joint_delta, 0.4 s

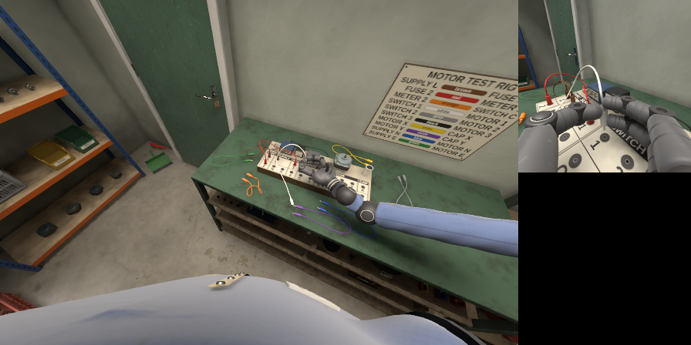R joints 58 56 -106 118 35 -19 151, 749 -106 109, 79 60 -16, 59 -80 -9, 2, tips 0 -15 159, 15 6 161, -15 14 161. Torso joints 785. Base. Camera 129 7 753, 60 12 -79, 19 -98 -1

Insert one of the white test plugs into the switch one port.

R485497500492527519478498t500504498i500497498m500496498 B500500500
